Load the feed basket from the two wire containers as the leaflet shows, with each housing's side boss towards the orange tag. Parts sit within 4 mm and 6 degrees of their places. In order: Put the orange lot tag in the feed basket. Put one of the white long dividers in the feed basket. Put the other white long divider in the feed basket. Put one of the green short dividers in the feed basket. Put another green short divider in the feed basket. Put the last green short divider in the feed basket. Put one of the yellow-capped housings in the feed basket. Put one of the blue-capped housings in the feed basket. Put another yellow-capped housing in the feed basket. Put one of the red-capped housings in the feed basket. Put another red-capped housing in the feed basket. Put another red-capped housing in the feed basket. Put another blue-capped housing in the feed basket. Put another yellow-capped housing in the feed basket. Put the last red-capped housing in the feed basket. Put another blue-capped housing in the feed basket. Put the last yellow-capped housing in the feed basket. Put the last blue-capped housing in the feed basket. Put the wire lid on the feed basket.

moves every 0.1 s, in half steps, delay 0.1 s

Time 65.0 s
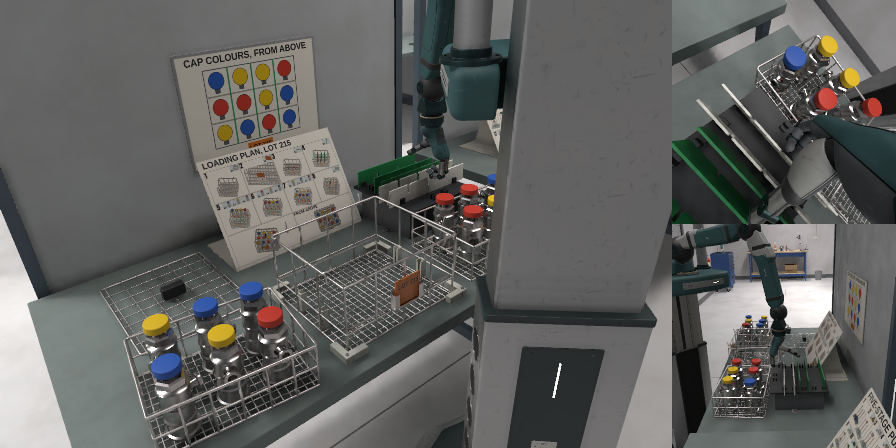C528 R560629577459580544554560441066t515488623i523568598m505570604e573486541

hold
Rt500499500
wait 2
Rt498501500
Rt497510502
Rt495517503
Rt496515503
Rt498514502
Rt500514501
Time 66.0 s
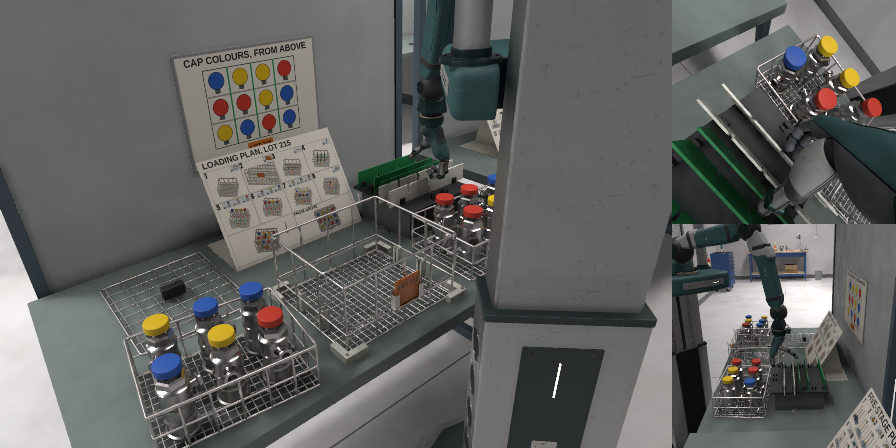C528 R560629577459580544554560441049t510505626i523568598m505570604e573486541

Rt501514501
Rt502514500
Rt502513500
Rt502513499
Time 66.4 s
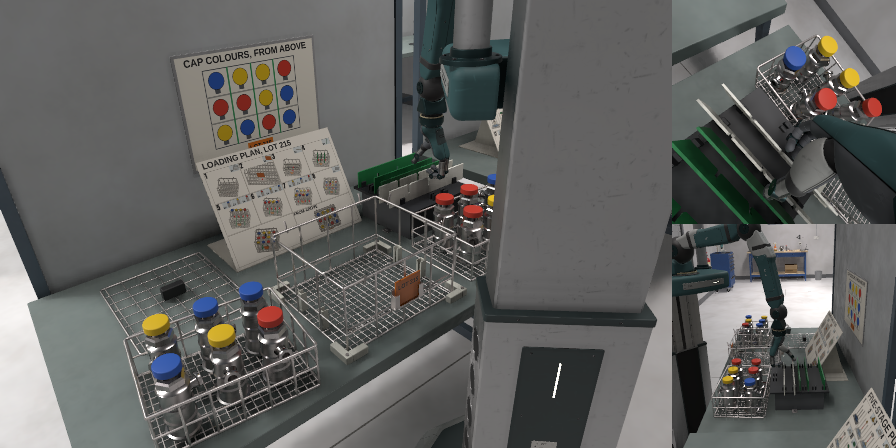C528 R560629577459580544554560441033t512521627i523568598m505570604e573486541

Rt502513499
Rt502513498
Rt502513498
R502502499t502510498
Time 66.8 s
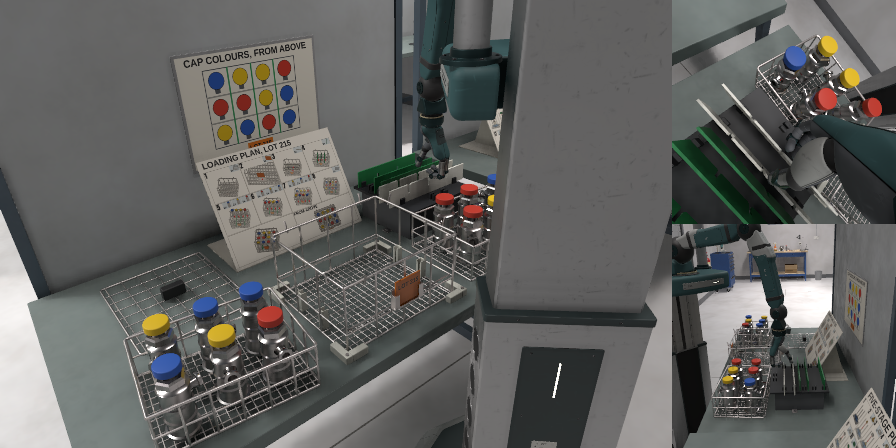C528 R560629577459580544554560441017t514537625i523568598m505570604e573486541

R503506497t502507498
R505514495t501504498
R505520495t501504498
R503524495t501504498
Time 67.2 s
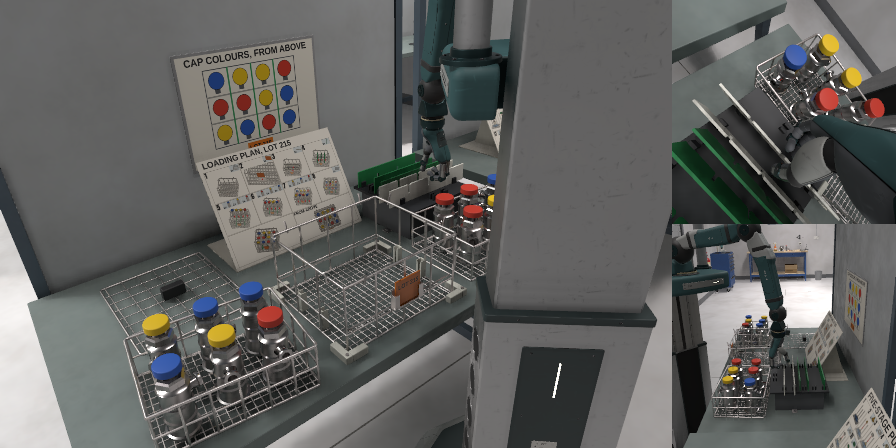C528 R561631576459580544554560441010t516544623i523568598m505570604e573487541

R503526497
R502526499
R502524499
R500518500
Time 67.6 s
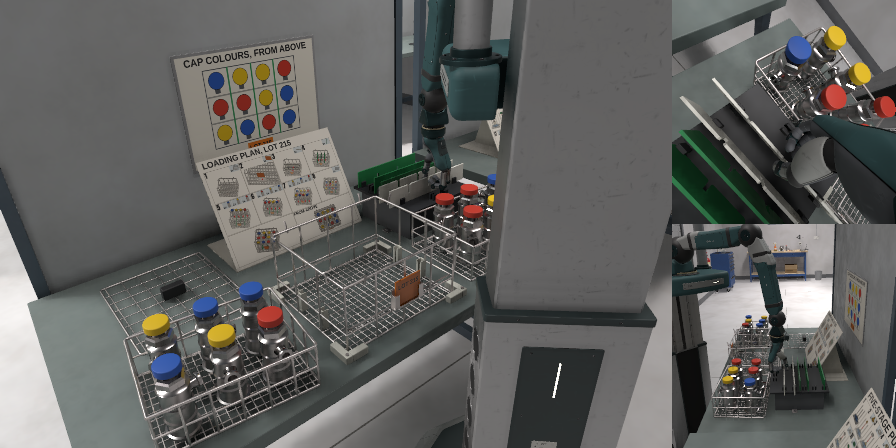C528 R562637575459580544554560441007t517547622i523568598m505570604e573492542

R500516500
hold
R500504500
hold
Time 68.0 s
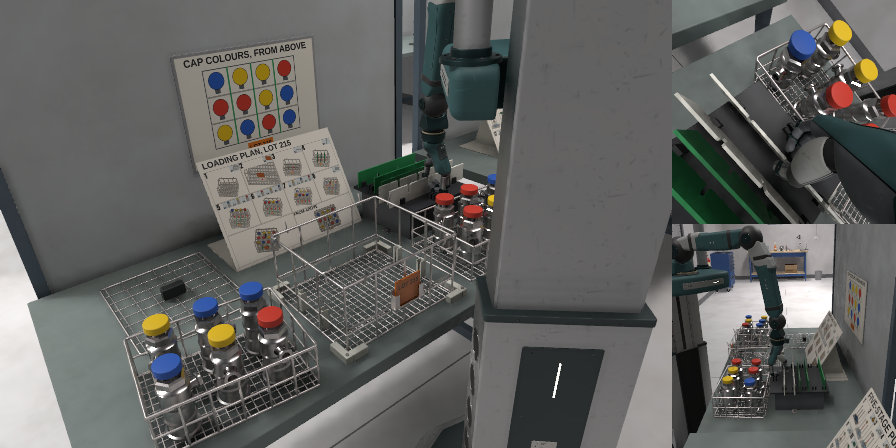C528 R562639576459580544554560441007t517547622i523568598m505570604e573495543

hold
hold
Rt503514493
hold
Rt503514492
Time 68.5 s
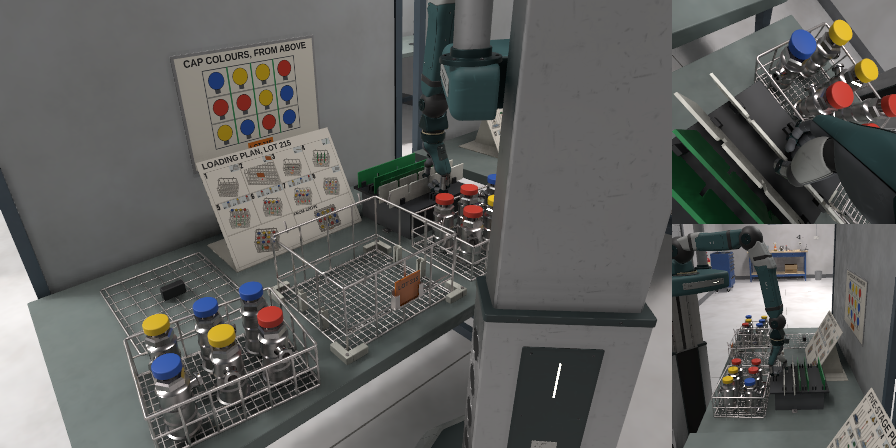C528 R561639576459580544554560441000t518554618i523568598m505570604e573495543

Rt503513492
Rt503513491
Rt503513491
R503500495498502500500
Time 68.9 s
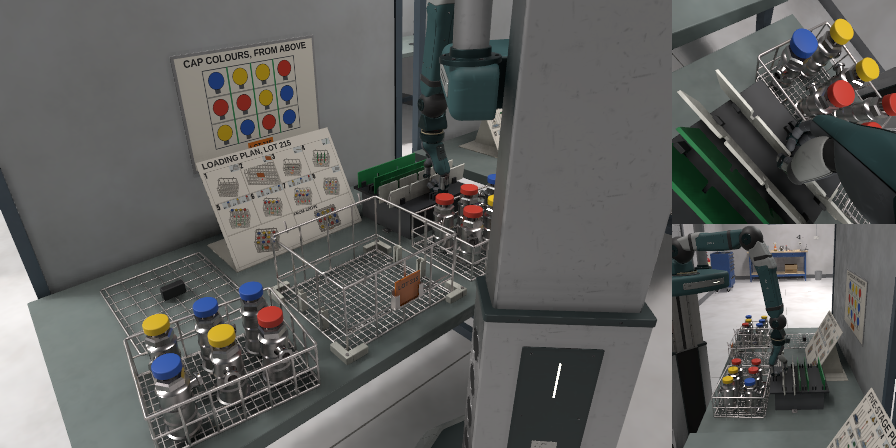C528 R561639576459580545554561442000t519558616i523568598m505570604e572496543

hold
hold
R503496497500500500500
R500492498
R500480500
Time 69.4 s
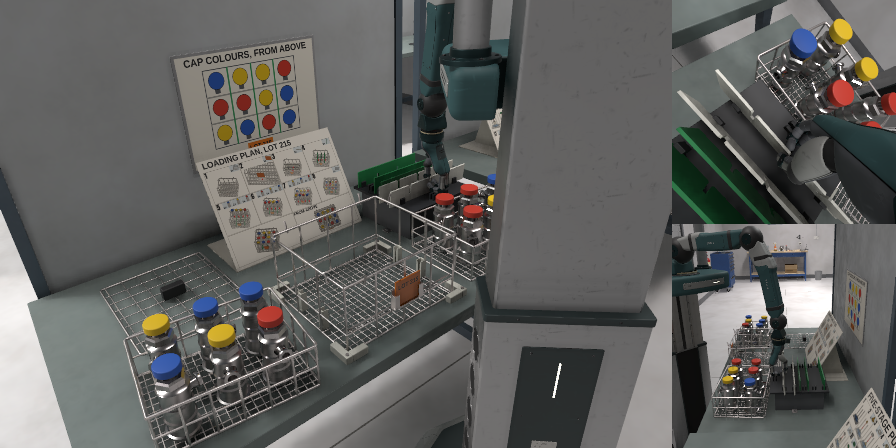C528 R561639577459580544554560441000t519558616i523569598m505570604e572495543

R502466499
R502448499
R500432500
R498422500500498500500
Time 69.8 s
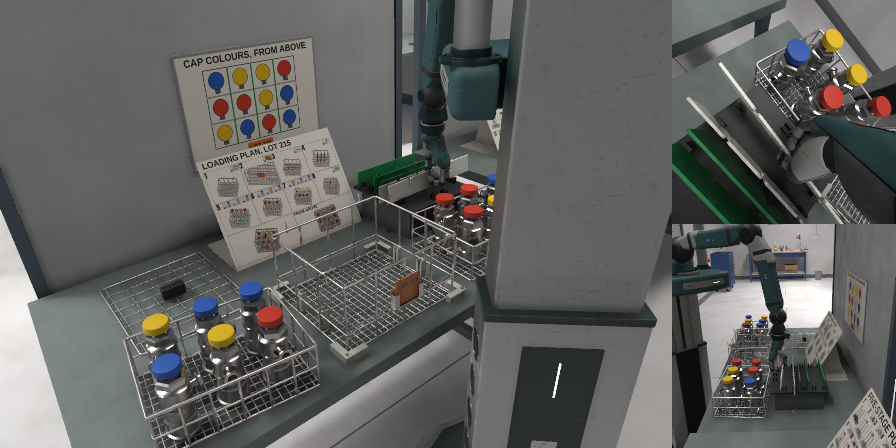C528 R561630576460580545554560441000t520560615i523569597m505571604e573485541

R497422495500496500500
R493436488500488500500
R487452478498476500500t501510493
R480472466498464500500
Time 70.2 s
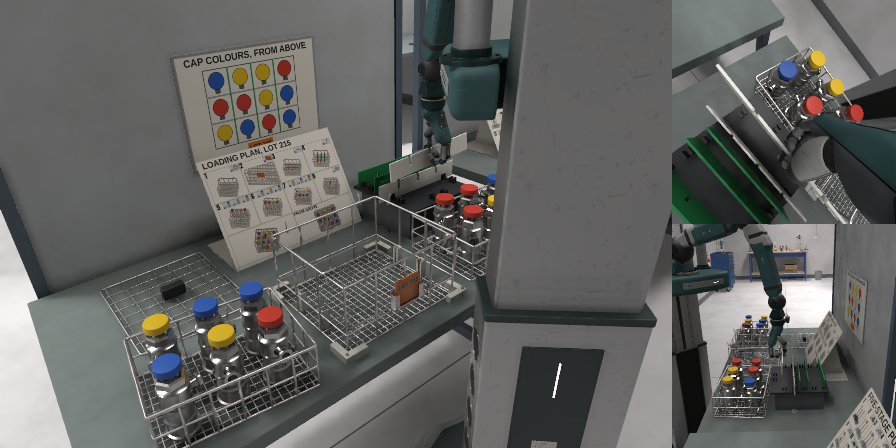C528 R560615574456580542558560445000t520560615i523569597m505571604e573472536

R472488456498456500500
R471496452498452500500
R469498451498448500500
R471498452498448500500
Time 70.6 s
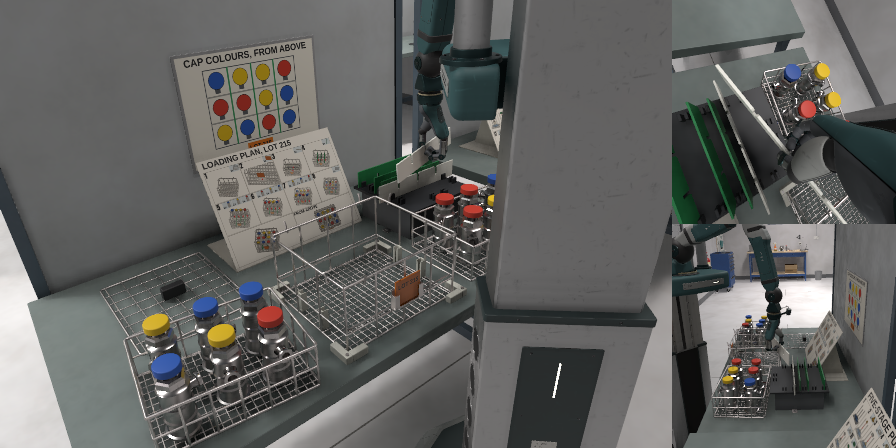C528 R553612564446580524573560467000t520560615i523569597m505571604e569468532

R470500453498450500500
R468500453498450500500
R468498453498448500500
R470498453498448501500
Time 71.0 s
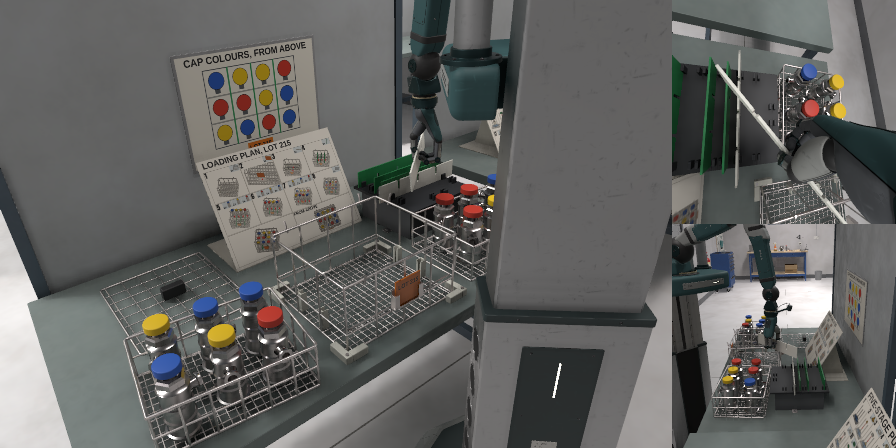C528 R547612554441581503580559492000t520560615i523569597m505571604e565467530

R470498455498450501500
R470500455498450501500
R468500455498448501500
R468498455498448501500
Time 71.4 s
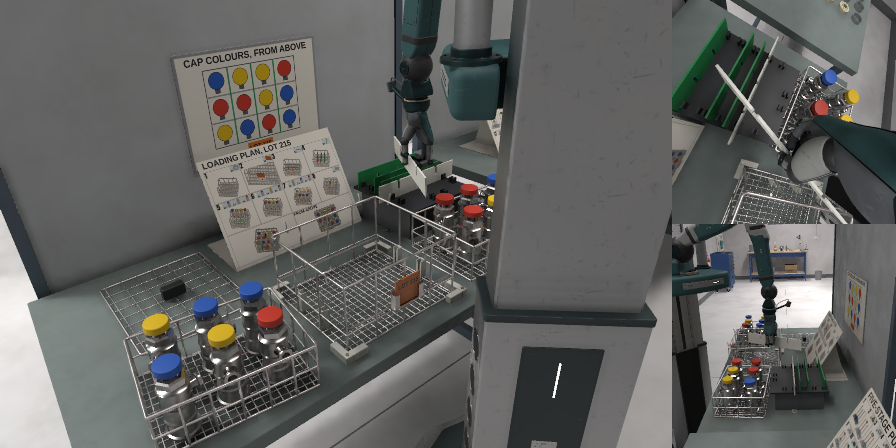C528 R540612543444580479577559523000t520560615i523569597m505571604e559466526

R469498457498450501500
R469498457498450501500
R469498457498450501500
R469498457498450501500
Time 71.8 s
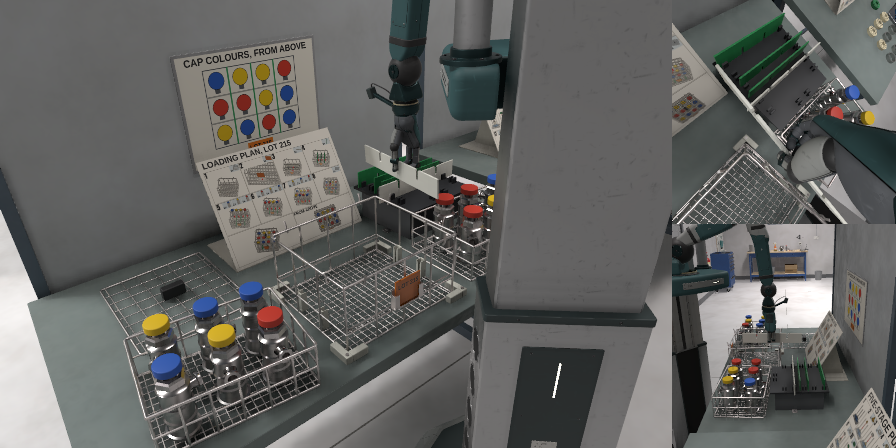C528 R533611532456580458563560550000t520560615i523569597m505571604e553466521

R469500457498450501500
R469500457498448501500
R469498457498448501500
R467498457498450501500
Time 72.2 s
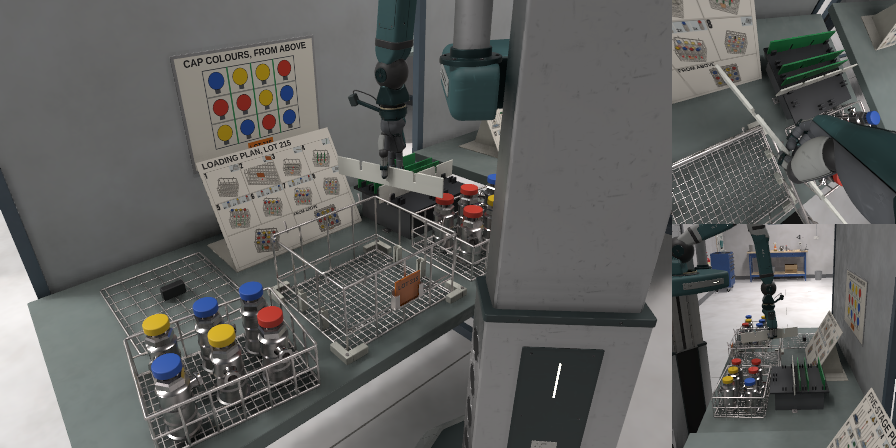C528 R526611521478579442535562571000t520560615i523569597m505571604e545466514

R467500457498450501500
R469500457498450500500
R469498457498450500500
R469498457498450501500
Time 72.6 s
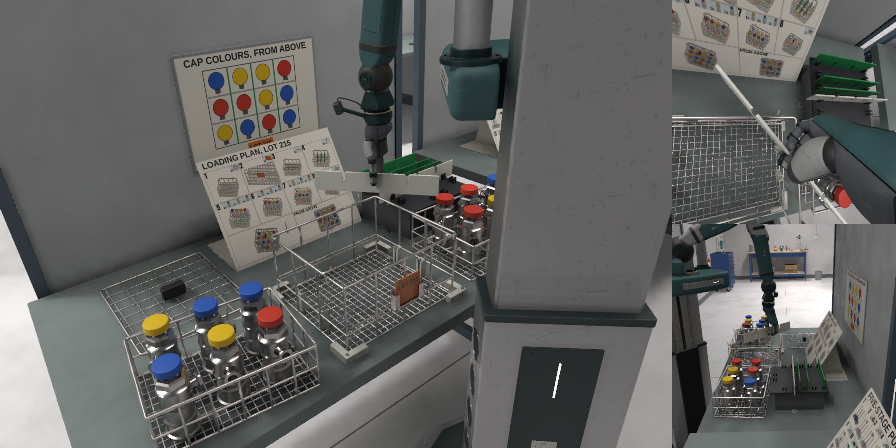C528 R520611511502578437506563578000t520560615i523569597m505571603e538467507

R469498457498450501500
R469500457498450500500
R470500455496450499500
R470500455496450499500
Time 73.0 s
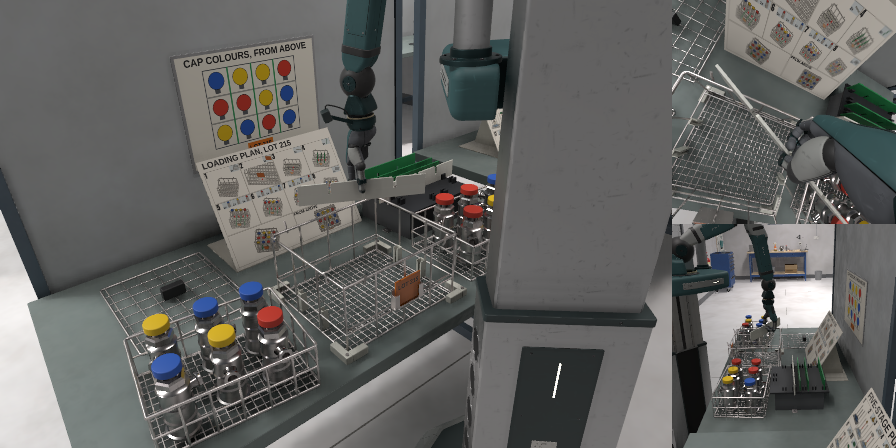C528 R514611501526576441476564573000t520560615i523569597m505571603e532468499

R471502458498454501500
R477506468498462501500
R485508478498472501500
R493506488500484500500
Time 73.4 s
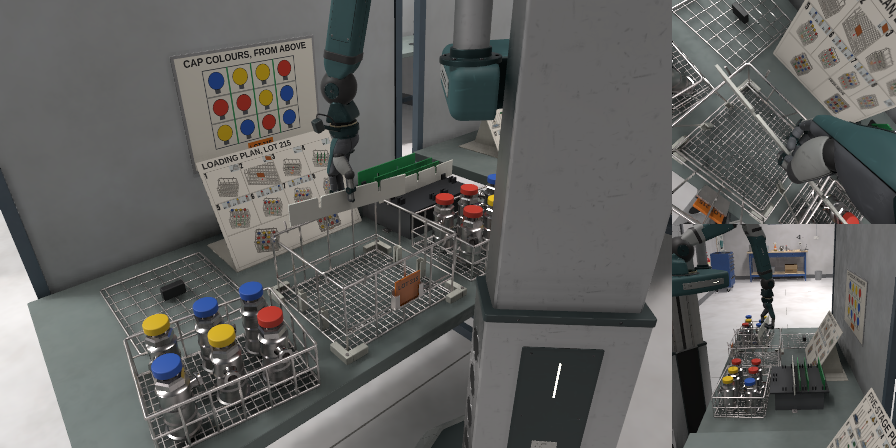C528 R509612493544575451454566560000t520560615i523569597m505571603e528470492

R497504495500494500500
hold
hold
R502500500
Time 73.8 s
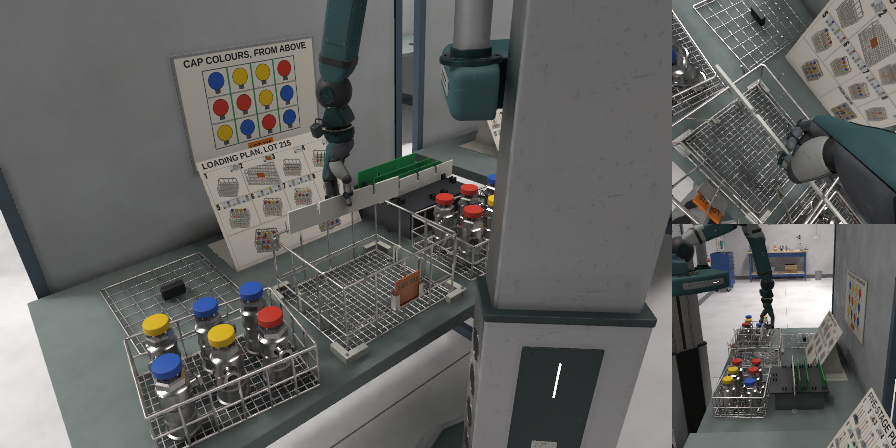C528 R508613492546575453451566558000t520560615i523569597m505571603e528471492

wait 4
R502502500500498502500
R504508501501498504500
R508518500503496505500
R508528500502494507500
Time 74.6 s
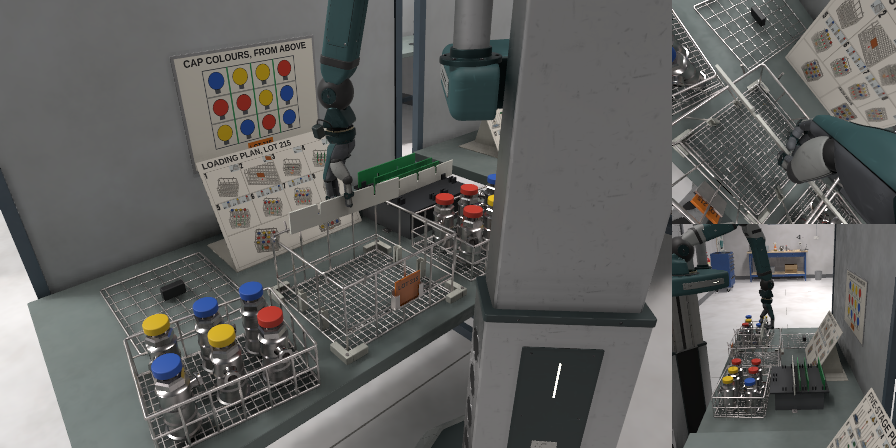C528 R509614492545576454449564557000t520560615i523569597m505571603e527472492

R506538501
R504548501501498502500
R502556500
R500562500
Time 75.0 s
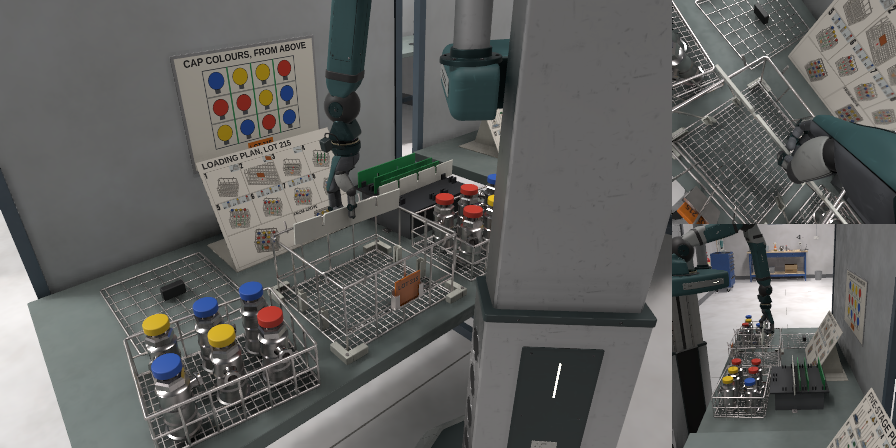C528 R510624493544578456446562557000t520560615i523569597m505571603e524481494

R500568500
R500570498
R500564498
R502556500
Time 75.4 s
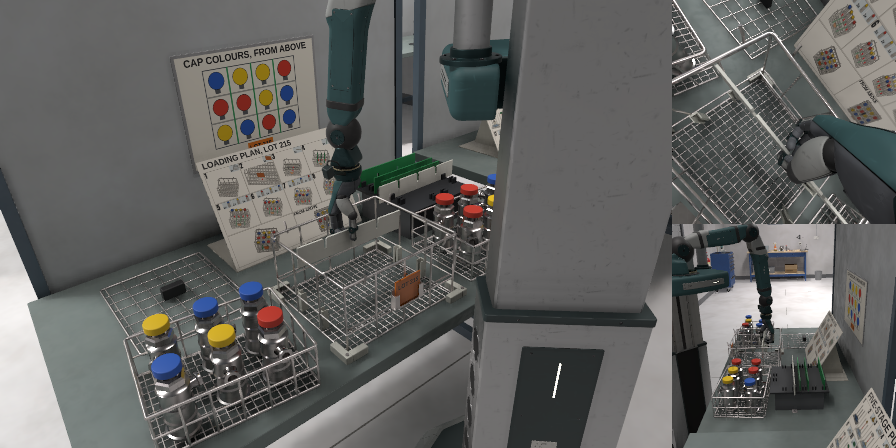C528 R510639492544578456446563556000t520560615i523569597m505571603e521495495

R502536500
R500516500
R500506500
hold
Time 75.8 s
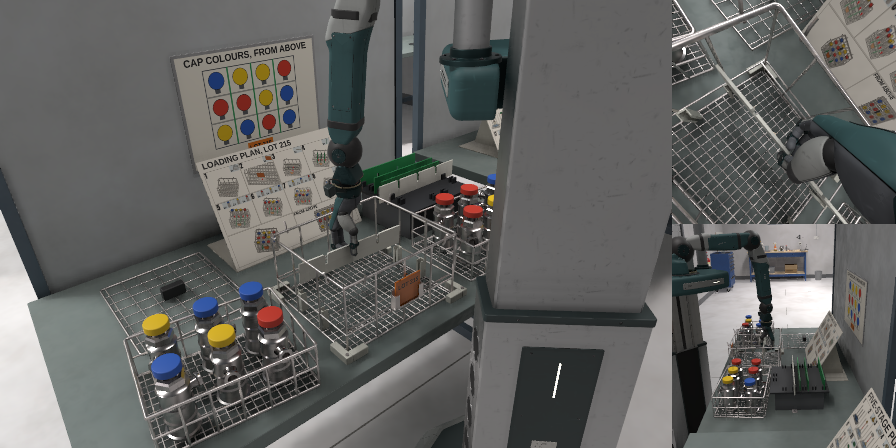C528 R510646493544578456446562557000t520560615i523569597m505571603e521500495

hold
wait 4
R500500500
R499502498
R499506498
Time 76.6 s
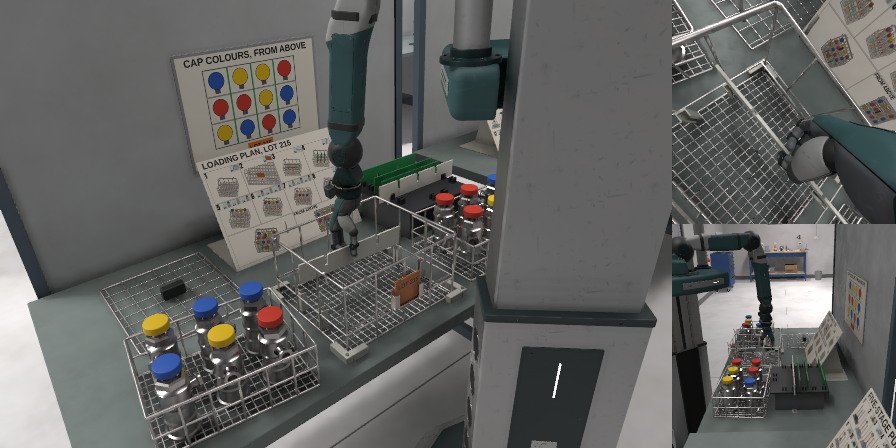C528 R509646492544578456446562557000t520560615i523569597m505571603e521500495

R499510498
R500510498
R500510500
R502510500
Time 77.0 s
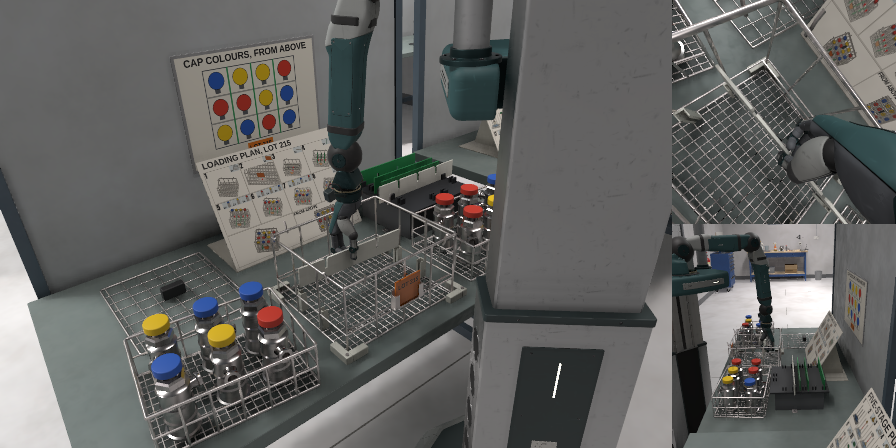C528 R509648492544578456446562557000t520560615i523569597m505571603e521502495

R504510501
R503510503
R501510502
R501510502
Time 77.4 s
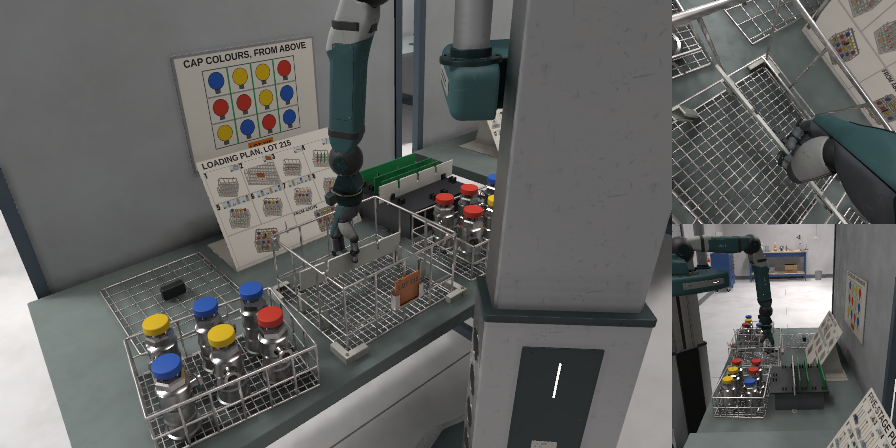C528 R510651492544578456446562557000t520560615i523569597m505571603e521505495

R500510500
R500510500
R500510500
R500510500500500498500
